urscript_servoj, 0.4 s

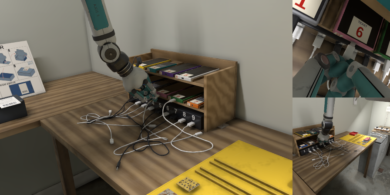R joints -14 74 92 29 -24 91, 674 108 78, 58 -5 -81, -25 -96 -12, 4, tips 0 -4 143, -21 7 90, 8 11 148, 12 3 116, 9 -9 115. Torso joints 946. Base. Camera 165 -793 459, 45 83 -34, 86 -50 -7
servoj([-0.2500, 1.2987, 1.6124, 0.4992, -0.4130, 1.5927])
rq_move(249)
set_thumb([0.000, -0.004, 0.143])
set_index([-0.021, 0.007, 0.090])
set_middle([0.008, 0.011, 0.148])
set_ring([0.012, 0.003, 0.116])
set_little([0.009, -0.009, 0.115])
set_torso([0.946])
set_base([0.000, 0.000, 0.0000])

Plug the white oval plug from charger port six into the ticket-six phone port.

servoj([-0.2566, 1.3003, 1.6202, 0.4966, -0.4506, 1.5819])
rq_move(255)
set_thumb([0.000, 0.000, 0.141])
set_index([-0.020, 0.006, 0.093])
set_middle([0.007, 0.008, 0.146])
set_ring([0.011, -0.002, 0.112])
set_little([0.012, -0.006, 0.111])
